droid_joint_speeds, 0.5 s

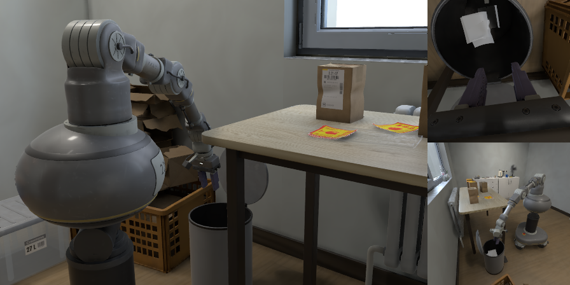R joints -66 102 1 36 -8 30 22, 303 591 463, 14 18 -97, -77 63 0, 43. Torso joints 29. Camera 234 -1059 1061, 5 97 -25, 100 -6 -2

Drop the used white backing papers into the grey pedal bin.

[0.06, -0.21, 0.09, 0.10, 0.05, 0.39, -0.10, 0.00, 0.000]
